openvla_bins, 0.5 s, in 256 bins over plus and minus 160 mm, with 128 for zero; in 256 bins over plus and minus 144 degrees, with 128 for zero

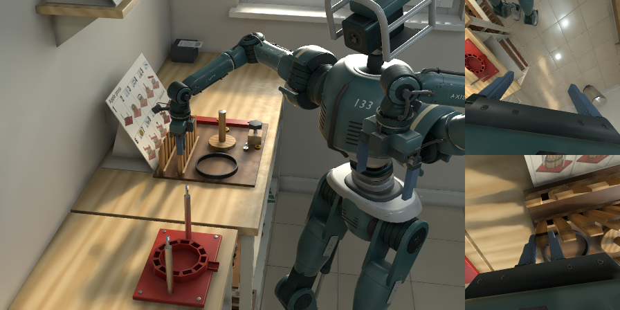R -172 -21 2040, -2 84 54, 15 -53 83, 23. L 303 49 1228, -1 85 52, 59 43 -69, 110. Base. Camera 1158, 1 -85 -52

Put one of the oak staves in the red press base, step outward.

128 111 114 128 128 128 0 128 128 128 128 128 128 255 128 128 128
